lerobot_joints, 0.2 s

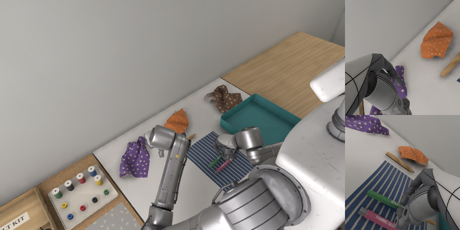R joints 14 28 -66 130 -11 -97 70, 418 -76 844, 0 0 -100, 100 1 0, 0, tips 18 40 123, 19 62 123, 7 48 69, -11 46 62. L joints 23 28 -36 118 15 -86 39, 589 146 903, 0 0 -100, -98 21 0, 17, tips 16 -28 123, 17 -73 123, 7 -47 80, -11 -43 71. Torso joints 791. Base. Camera -16 487 1783, 58 -41 -70, -62 -79 -5
{"right_j1.pos": 14.4, "right_j2.pos": 27.6, "right_j3.pos": -65.7, "right_j4.pos": 129.5, "right_j5.pos": -11.3, "right_j6.pos": -96.9, "right_j7.pos": 70.1, "right_grip.pos": 0, "right_thumb_x.pos": 17.9, "right_thumb_y.pos": 40.0, "right_thumb_z.pos": 123.0, "right_index_x.pos": 19.0, "right_index_y.pos": 61.7, "right_index_z.pos": 123.3, "right_middle_x.pos": 6.9, "right_middle_y.pos": 47.9, "right_middle_z.pos": 69.3, "right_ring_x.pos": -10.9, "right_ring_y.pos": 45.6, "right_ring_z.pos": 62.0, "left_j1.pos": 22.9, "left_j2.pos": 27.8, "left_j3.pos": -36.5, "left_j4.pos": 118.2, "left_j5.pos": 14.8, "left_j6.pos": -86.0, "left_j7.pos": 39.5, "left_grip.pos": 16, "left_thumb_x.pos": 15.9, "left_thumb_y.pos": -27.6, "left_thumb_z.pos": 122.5, "left_index_x.pos": 17.5, "left_index_y.pos": -73.4, "left_index_z.pos": 123.3, "left_middle_x.pos": 7.0, "left_middle_y.pos": -47.1, "left_middle_z.pos": 80.1, "left_ring_x.pos": -10.9, "left_ring_y.pos": -43.3, "left_ring_z.pos": 71.3, "t1.pos": 790.6, "forward.pos": 0.0, "left.pos": 0.0, "turn_left.pos": 0.0}

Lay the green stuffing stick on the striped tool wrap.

{"right_j1.pos": 13.8, "right_j2.pos": 27.0, "right_j3.pos": -66.2, "right_j4.pos": 128.5, "right_j5.pos": -12.3, "right_j6.pos": -96.6, "right_j7.pos": 70.8, "right_grip.pos": 0, "right_thumb_x.pos": 17.9, "right_thumb_y.pos": 45.1, "right_thumb_z.pos": 121.4, "right_index_x.pos": 20.0, "right_index_y.pos": 56.1, "right_index_z.pos": 120.6, "right_middle_x.pos": 6.9, "right_middle_y.pos": 48.0, "right_middle_z.pos": 69.3, "right_ring_x.pos": -10.9, "right_ring_y.pos": 45.6, "right_ring_z.pos": 61.9, "left_j1.pos": 22.8, "left_j2.pos": 27.7, "left_j3.pos": -36.5, "left_j4.pos": 118.2, "left_j5.pos": 14.7, "left_j6.pos": -86.0, "left_j7.pos": 39.5, "left_grip.pos": 16, "left_thumb_x.pos": 15.5, "left_thumb_y.pos": -27.5, "left_thumb_z.pos": 122.5, "left_index_x.pos": 17.0, "left_index_y.pos": -73.3, "left_index_z.pos": 124.2, "left_middle_x.pos": 7.0, "left_middle_y.pos": -47.2, "left_middle_z.pos": 80.3, "left_ring_x.pos": -11.0, "left_ring_y.pos": -43.3, "left_ring_z.pos": 70.8, "t1.pos": 790.6, "forward.pos": 0.1, "left.pos": -0.1, "turn_left.pos": 0.0}
